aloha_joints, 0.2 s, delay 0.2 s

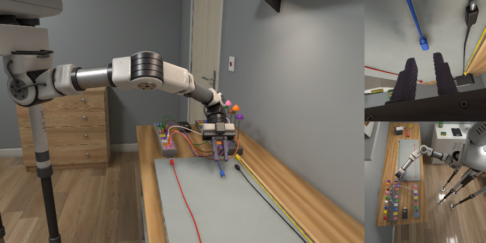R joints 3 103 -119 76 -97 102 -38, 811 145 69, 19 -68 -71, 96 26 0, 24. Torso joints 640. Base. Camera 837 -734 442, -18 95 -28, 98 19 3
[0.058, 1.790, -2.080, 1.320, -1.692, 1.773, -0.655, 0.22, 0.640, 0.000, 0.000, 0.000]

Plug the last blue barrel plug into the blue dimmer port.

[0.087, 1.769, -2.101, 1.320, -1.712, 1.741, -0.655, 0.22, 0.640, 0.000, 0.000, 0.000]
